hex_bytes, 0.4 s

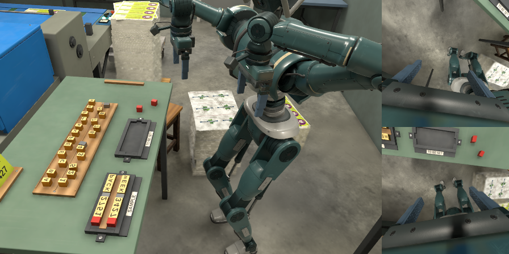R -20 472 936, 0 100 0, -27 0 96, 110. L 182 447 697, 0 100 0, -27 0 96, 110. Base. Camera 1639, 2 62 79, 100 -4 0

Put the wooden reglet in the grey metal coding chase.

8D6A298FE7FB805C386B5800800800800800800000803804801
